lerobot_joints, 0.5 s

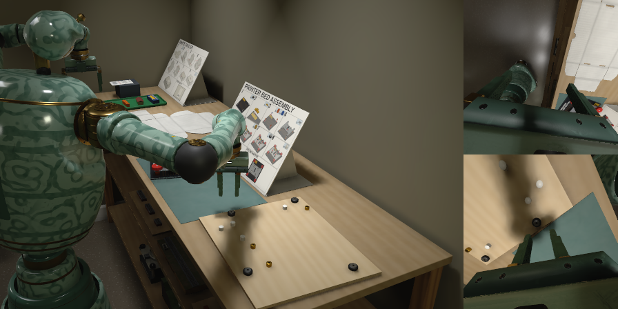R joints 102 104 -96 128 -126 103 -39, 319 -460 83, 1 0 -100, -51 86 0, 36. L joints 142 55 -118 108 149 -109 135, 463 286 239, 0 0 -100, 78 -62 0, 110. Torso joints 259. Base. Camera -659 -1074 720, 78 48 -41, 53 -85 1
{"right_j1.pos": 102.1, "right_j2.pos": 103.8, "right_j3.pos": -95.8, "right_j4.pos": 127.7, "right_j5.pos": -125.5, "right_j6.pos": 103.4, "right_j7.pos": -39.0, "right_grip.pos": 32, "left_j1.pos": 142.4, "left_j2.pos": 54.6, "left_j3.pos": -118.3, "left_j4.pos": 108.4, "left_j5.pos": 148.6, "left_j6.pos": -108.9, "left_j7.pos": 134.5, "left_grip.pos": 100, "t1.pos": 258.9, "forward.pos": 0.0, "left.pos": 0.0, "turn_left.pos": 0.0}

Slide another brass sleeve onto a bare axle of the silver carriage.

{"right_j1.pos": 98.3, "right_j2.pos": 120.3, "right_j3.pos": -93.6, "right_j4.pos": 118.5, "right_j5.pos": -122.7, "right_j6.pos": 100.8, "right_j7.pos": -64.0, "right_grip.pos": 32, "left_j1.pos": 142.2, "left_j2.pos": 54.5, "left_j3.pos": -118.3, "left_j4.pos": 108.3, "left_j5.pos": 148.4, "left_j6.pos": -108.8, "left_j7.pos": 134.5, "left_grip.pos": 100, "t1.pos": 259.9, "forward.pos": 0.0, "left.pos": 0.0, "turn_left.pos": 0.0}
